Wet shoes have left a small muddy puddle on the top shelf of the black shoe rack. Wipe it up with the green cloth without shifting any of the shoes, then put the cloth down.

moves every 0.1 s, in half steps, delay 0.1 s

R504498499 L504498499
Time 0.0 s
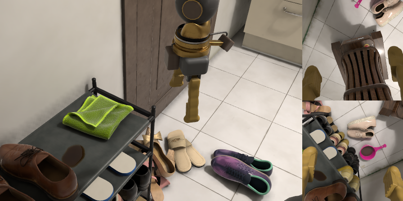C540 R520609373500600500520500402100e553484365 L529609272501600500480500598100e568497235

R500502506500492503500
R493508513500476508500
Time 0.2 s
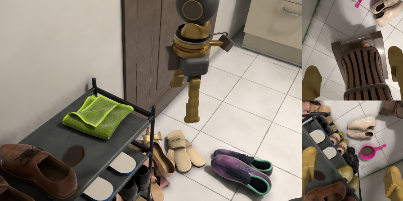C540 R520609373500600500521500402100e553484365 L529609272501600500480500598100e568497235

R483516520500460514500
R478520526500448520500
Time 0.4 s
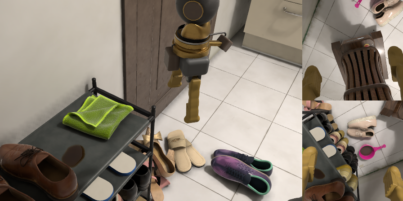C540 R518610374497600500530500405100e553485368 L529609272501600500480500598100e568497235

R472524531505438524500
R469528534507430527500
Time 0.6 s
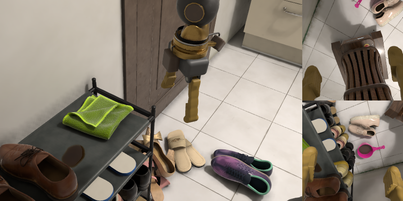C540 R516612377491600499545503411100e554487373 L529609272501600500480500598100e568497235

R466530537513424530500
R465532539519422529500
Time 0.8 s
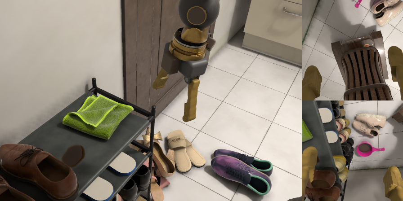C540 R513615380484599499562510422100e554490378 L529609272501600500480500598100e568497235

R465530539524422529500
R465530539529422528500
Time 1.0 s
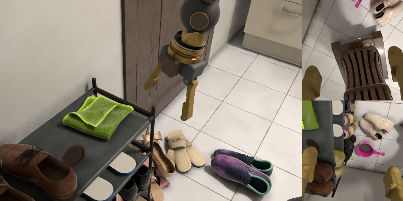C540 R510618383476597500577519439100e554493380 L529609272501600500480500598100e568497235

R465530539533424526500
R465532539537426525500
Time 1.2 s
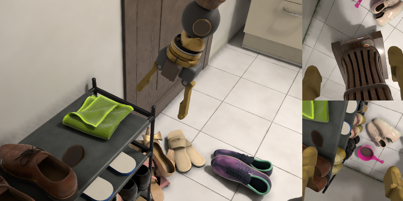C540 R507621386468595502586530459100e553496381 L529609272501600500480500598100e568497235

R465530539541426524500
R465530539546428522500
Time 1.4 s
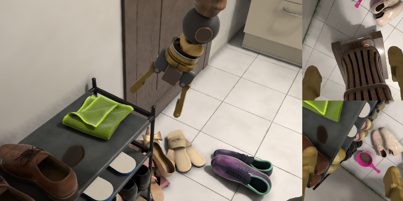C540 R504623389461592505590539481100e550500378 L529609272501600500480500598100e568497235

R467530540550430521500
R467532540555432518500e445588404
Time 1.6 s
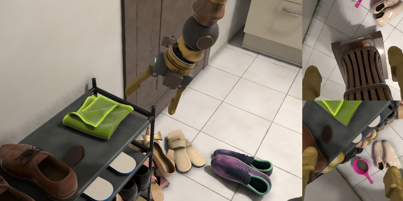C540 R501626393454588509589546506100e545504372 L529609272501600500480500598100e568497235

R467532540560434516500
R467530540562436513500
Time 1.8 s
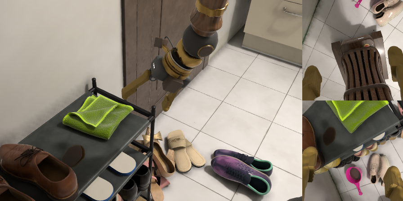C540 R498629396448584513583547530100e541511365 L529609272501600500480500598100e568497235

R467530540568440511500
R465530539571442508500
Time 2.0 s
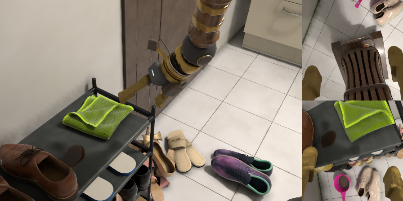C540 R495631400442580518574542552100e539520356 L529609272501600500480500598100e568497235

R468528536571446505500
R471526533568452502500
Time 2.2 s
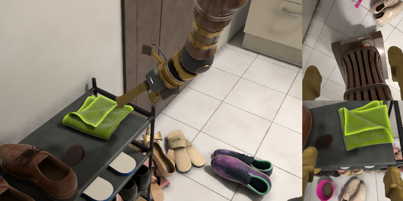C540 R492634403438575524564530571100e538530348 L529609272501600500480500598100e568497235

R473522530562460499500
R478520526555468498500
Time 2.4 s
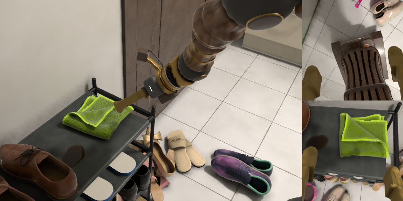C540 R489636405434570529554516583100e539540342 L529609272501600500480500598100e568497235

R483514520542478500500
R493506513525488500500
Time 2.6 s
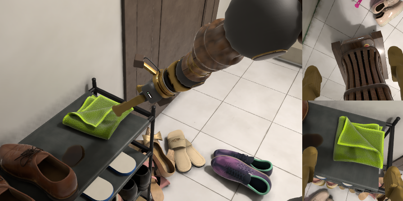C540 R487638407432566532547504588100e540547338 L529609272501600500480500598100e568497235

hold
hold
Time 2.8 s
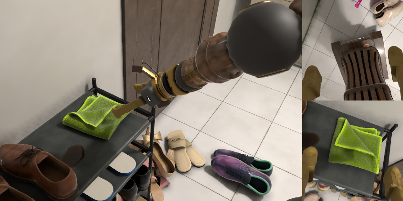C540 R487638407432565534545500589100e541549337 L529609272501600500480500598100e568497235

hold
hold
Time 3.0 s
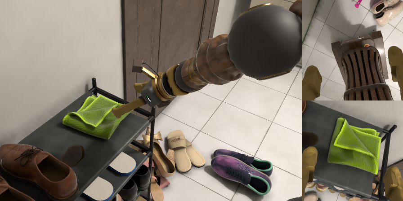C540 R487638408432565534545500589100e541549337 L529609272501600500480500598100e568497235

hold
hold
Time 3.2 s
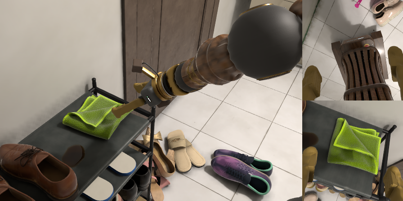C540 R487638408432564534545500589100e541549337 L529609272501600500480500598100e568497235

R506496500
hold
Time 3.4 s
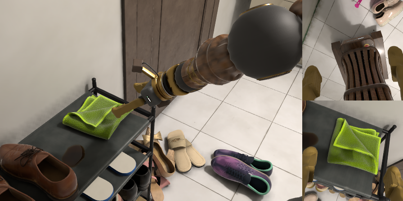C540 R487638408432564534545500589100e541549337 L529609272501600500480500598100e568497235

hold
hold
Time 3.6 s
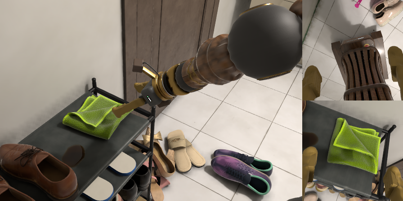C540 R487638408432564534545500589100e541549337 L529609272501600500480500598100e568497235

hold
L504500501
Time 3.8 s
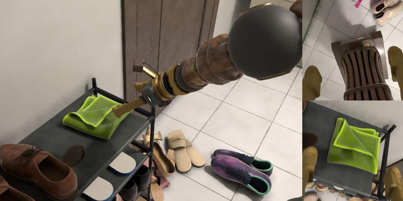C540 R487638408432564534545500589100e541549337 L529609272501600500480500598100e568497235

R503496500e499504507 L504504501e489534492
Re497504506 L504512501e489540492
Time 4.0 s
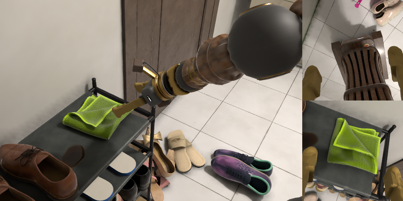C540 R487638408432564534545500589100e541549337 L529609272501600500480500598100e568497235

Re496506504 L504520501e489548492
R504498501e496510501 L503526500e489556492
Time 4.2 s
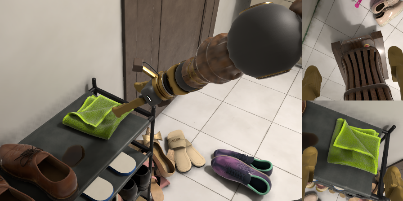C540 R487638408432564535545500589100e540549337 L529610272501600500480500598100e568499235

Re494510500 L503532500e490562493
Re494512497 L503538500e490568493
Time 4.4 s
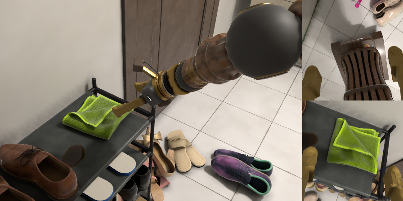C540 R487638408432564534545500589100e540549336 L529613272501600500480500598100e568502235

Re494512497 L504544501e490574493
Re494512497 L504548501e489578492
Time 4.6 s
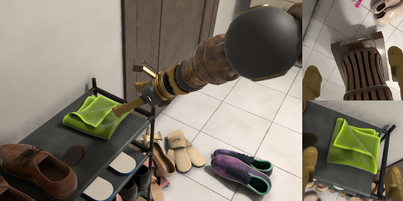C540 R487638408432564534545500589100e539549336 L529617272501600500480500598100e568505235

Re496512496 L504552501e489580492
Re496514496 L503552500e489580492
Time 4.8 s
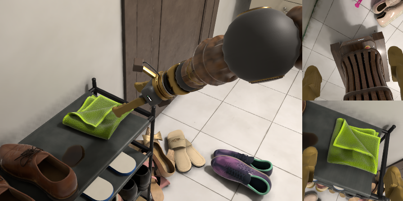C540 R487638408432564534545500589100e539550335 L529621272501600500480500598100e568510235

Re497514497 L501554501e489582492
Re497514497 L501554501e489582492
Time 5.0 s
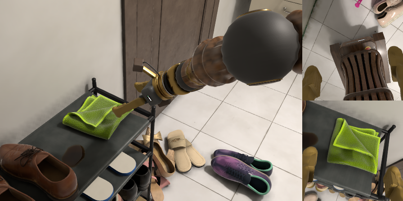C540 R487637408432564535545500589100e539550335 L529626272501600500480500598100e568514235

Re500514497 L504552501e490580493
Re500514497 L504548501e491576492
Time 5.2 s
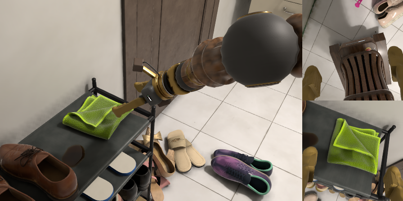C540 R487637408432564535545500589100e539551334 L529630272501600500480500598100e567519235

Re500514497 L504542501e491572492
Re501514499 L503538500e490566490
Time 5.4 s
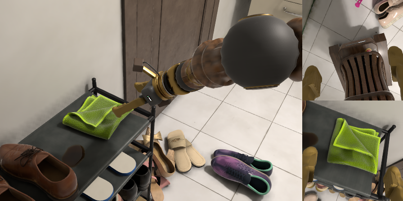C540 R487638408432564534545500589100e539551334 L529634272501600500480500598100e568523235

R503500500e501514499 L503532500e489560492
Re500514500 L503526500e490554493
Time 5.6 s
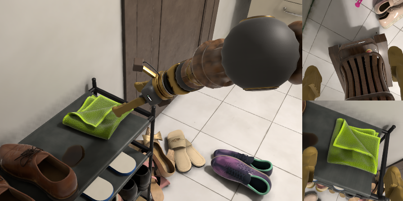C540 R487637408432564535545500589100e539552333 L529637272501600500480500598100e568526235

L503518500e490546493
L503510500
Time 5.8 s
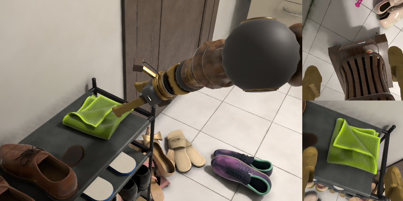C540 R487638408432564535545500589100e539552333 L529639272501600500480500598100e568528235

hold
hold
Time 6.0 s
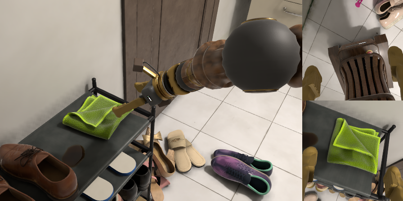C540 R487638408432564535545500589100e539552333 L529640272501600500480500598100e568528235

hold
hold
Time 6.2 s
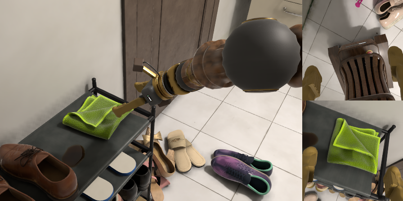C540 R487638408432564535545500589100e539552333 L529640272501600500480500598100e568528235

hold
hold
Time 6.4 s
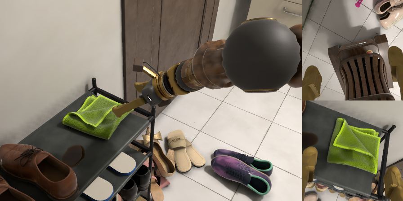C540 R487638408432564535545500589100e539552333 L529640272501600500480500598100e568528235

hold
hold
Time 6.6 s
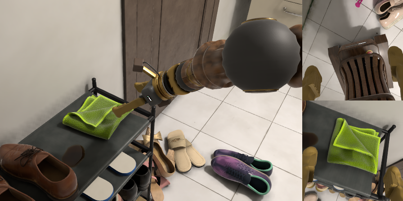C540 R487638408432564535545500589100e539552333 L529640272501600500480500598100e568528235

hold
R487510510500500500496
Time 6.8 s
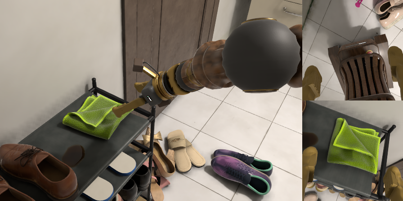C540 R487638408432564535545500589100e539552333 L529640272501600500480500598100e568528235

R471522522500500500489
R449538535
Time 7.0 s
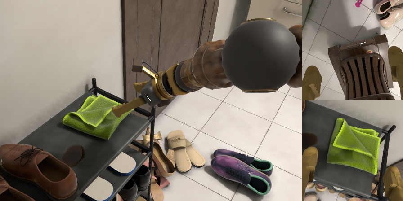C540 R485639409432564535545500589089e539553335 L529640272501600500480500598100e568528235

R438546543500500500494
R428552547
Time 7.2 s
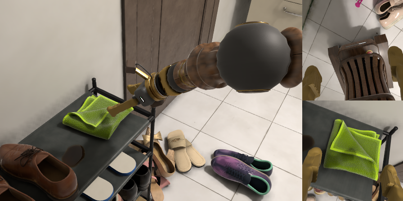C540 R480643412432565534545500589083e538557339 L529640272501600500480500598100e568528235

R427554549500500500494
R430554549
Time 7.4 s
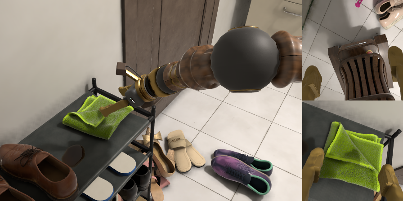C540 R474648416432565534545500589077e538562345 L529640272500600500480500598100e568528235

R437552545
R452550534
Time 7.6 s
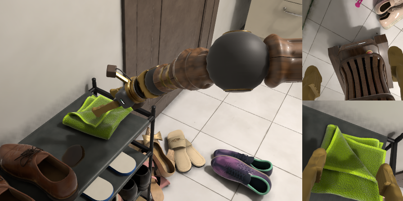C540 R468652420432565534545500589077e538567352 L529640272500600500480500598100e568528235

R468546524
R486542511
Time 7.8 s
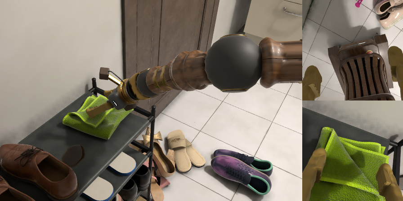C540 R464656423432565534545500589077e539572357 L529640272500600500480500598100e568528235

R499540504499500501497
R504536499
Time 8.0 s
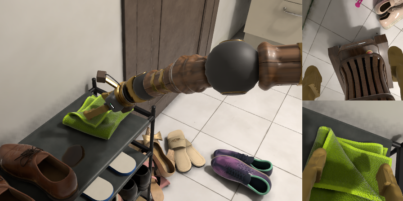C540 R463660423432565535545500589077e540576359 L529640272501600500480500598100e568528235

R507530496
R508520497
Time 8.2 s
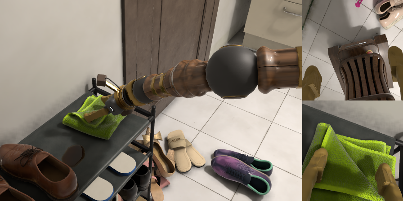C540 R463663423432565534545500589074e541579360 L529640272501600500480500598100e568528235

hold
hold
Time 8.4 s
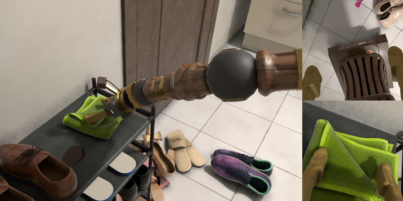C540 R463664424432565534545500589074e541580361 L529640272501600500480500598100e568528235

hold
hold
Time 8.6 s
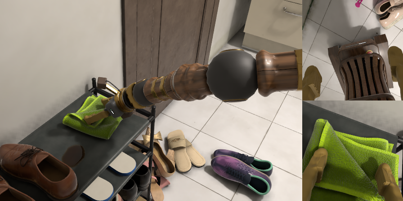C540 R463664424432564534545500589074e542580361 L529640272501600500480500598100e568528235

hold
hold
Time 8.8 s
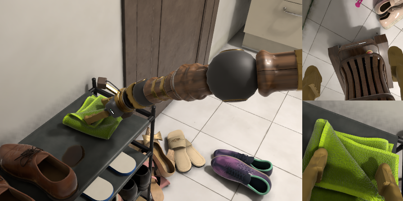C540 R463664424432564534545500589074e542580361 L529640272501600500480500598100e568528235

hold
R507502496
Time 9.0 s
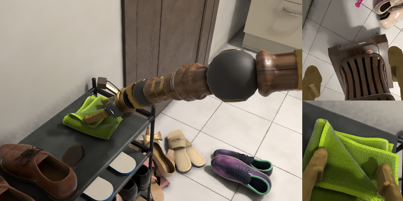C540 R463664424432564534545500589074e542580361 L529640272501600500480500598100e568528235

hold
hold
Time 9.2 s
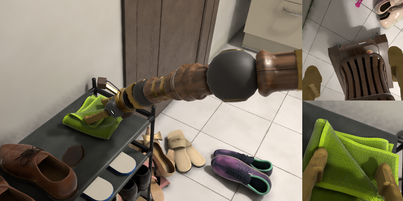C540 R463664424432564534545500589074e542580361 L529640272501600500480500598100e568528235

hold
R508504494
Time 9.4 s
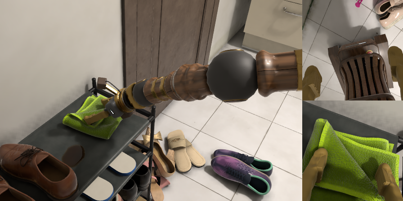C540 R463664424432565534545500589074e542580361 L529640272501600500480500598100e568528235

R508508494
R508510494
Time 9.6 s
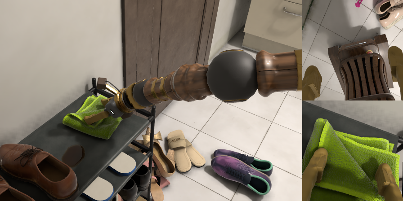C540 R463665424432564534545501589074e542581361 L529640272501600500480500598100e568528235

hold
R507504496
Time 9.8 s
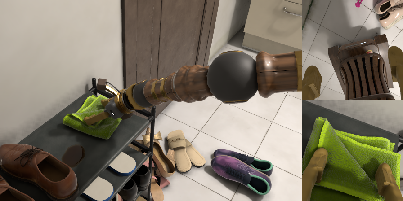C540 R463665424432564534545501589074e542581361 L529640272501600500480500598100e568528235

hold
hold
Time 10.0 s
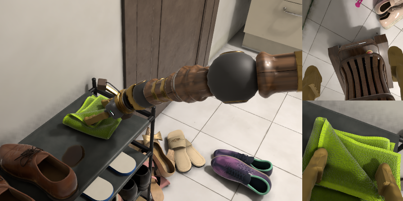C540 R463665424431564534545501589075e542581361 L529640272501600500480500598100e568528235

hold
R508508494
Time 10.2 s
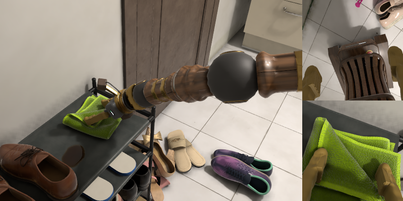C540 R463665424431564534545501589075e542581361 L529640272501600500480500598100e568528235

R508512494
hold
